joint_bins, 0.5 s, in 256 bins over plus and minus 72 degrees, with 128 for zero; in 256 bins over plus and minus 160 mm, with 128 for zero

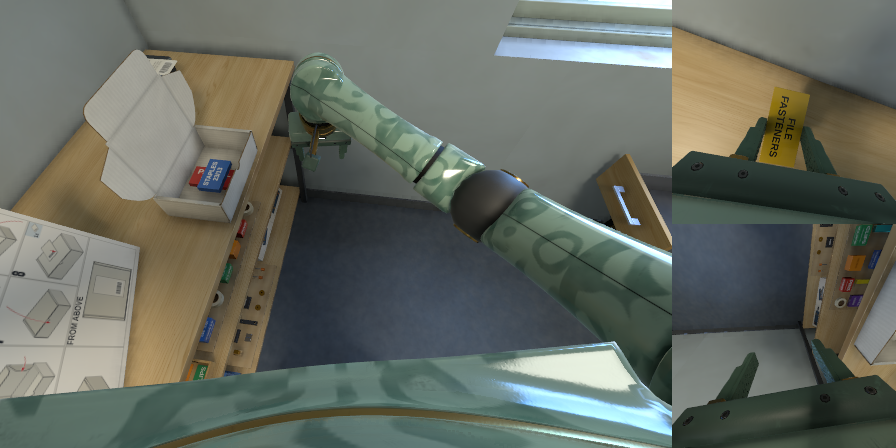R joints 58 0 -53 68 65 -112 -95, 574 -13 941, 30 0 -95, 1 100 0, 75. L joints 86 103 -114 91 87 -62 100, 246 699 909, 4 31 -95, 99 -11 1, 47. Torso joints 387. Base. Camera 117 -5 1408, 51 -4 -86, -8 -100 0

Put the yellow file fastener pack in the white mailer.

128 128 128 128 128 128 128 173 136 145 161 138 148 91 99 105 129 128 128 128
